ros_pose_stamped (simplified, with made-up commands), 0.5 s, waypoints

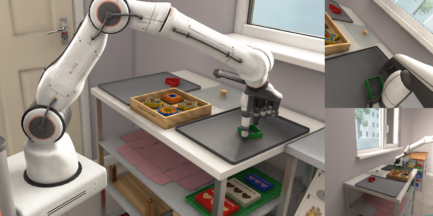R 580 -394 886, 2 0 -100, 99 12 2, 65, tips 21 8 177, 22 126 178, 9 62 106, -14 58 93, -31 55 84. Base. Camera -435 -804 1391, 72 57 -39, 63 -78 3
pose: {position: {x: 0.5800, y: -0.3942, z: 0.8860}, orientation: {x: 0.662, y: 0.749, z: 0.007, w: 0.004}}
gripper: {position: 0.0650}
thumb: {thumb_x: 0.0213, thumb_y: 0.0075, thumb_z: 0.1767}
index: {index_x: 0.0218, index_y: 0.1260, index_z: 0.1784}
middle: {middle_x: 0.0090, middle_y: 0.0617, middle_z: 0.1055}
ring: {ring_x: -0.0137, ring_y: 0.0576, ring_z: 0.0934}
little: {little_x: -0.0307, little_y: 0.0554, little_z: 0.0841}
base: {forward: 0.0000, left: 0.0000, turn_left: 0.000}

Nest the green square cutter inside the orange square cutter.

pose: {position: {x: 0.5798, y: -0.3942, z: 0.8818}, orientation: {x: 0.662, y: 0.749, z: 0.007, w: 0.005}}
gripper: {position: 0.0580}
thumb: {thumb_x: 0.0213, thumb_y: 0.0135, thumb_z: 0.1767}
index: {index_x: 0.0208, index_y: 0.1220, index_z: 0.1784}
middle: {middle_x: 0.0090, middle_y: 0.0617, middle_z: 0.1056}
ring: {ring_x: -0.0138, ring_y: 0.0576, ring_z: 0.0936}
little: {little_x: -0.0304, little_y: 0.0554, little_z: 0.0842}
base: {forward: -0.0001, left: 0.0001, turn_left: 0.000}
